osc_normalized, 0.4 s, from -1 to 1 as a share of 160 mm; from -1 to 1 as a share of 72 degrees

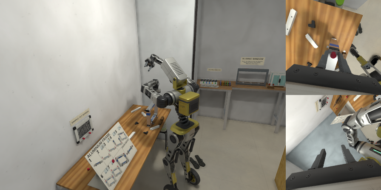R 423 64 633, -47 81 -34, -28 -51 -82, 50. L 478 -85 224, 1 0 -100, -86 -51 -1, 31. Base. Camera -927 1145 1061, 74 -55 -39, -62 -79 -6

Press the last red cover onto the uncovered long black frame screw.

[0.000, 0.000, 0.000, 0.000, 0.000, 0.000, 0.09, 0.000, -0.001, 0.209, 0.000, 0.000, 0.000, 0.43, 0.000, 0.000, 0.000]
